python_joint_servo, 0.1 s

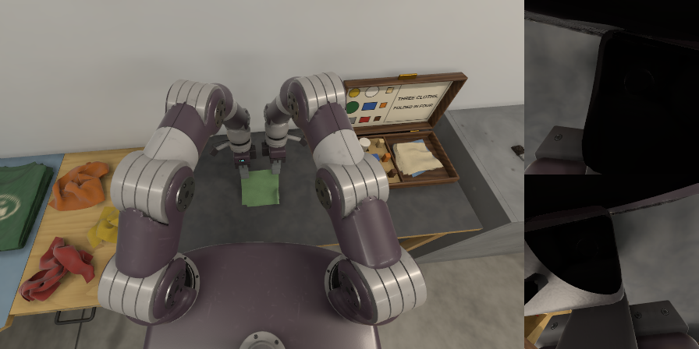R joints -18 64 -1 84 5 47 -81, 458 -48 83, -26 -2 -97, 96 9 -26, 3. L joints -15 49 28 71 9 46 -76, 444 61 76, -26 -5 -97, -96 -10 26, 4. Torso joints 836. Base. Head 0 60. Camera 10 0 835, 49 0 -87, 0 -100 0
right.servo_j([-0.312, 1.121, -0.019, 1.468, 0.079, 0.827, -1.413])
right.gripper.move(0.003)
left.servo_j([-0.261, 0.854, 0.492, 1.242, 0.158, 0.795, -1.331])
left.gripper.move(0.004)
torso.move(0.836)
base.move(0.000, 0.000, 0.000)
head.move(-0.001, 1.051)

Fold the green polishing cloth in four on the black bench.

right.servo_j([-0.305, 1.166, -0.021, 1.414, 0.071, 0.787, -1.414])
right.gripper.move(0.000)
left.servo_j([-0.258, 0.900, 0.483, 1.195, 0.132, 0.755, -1.314])
left.gripper.move(0.000)
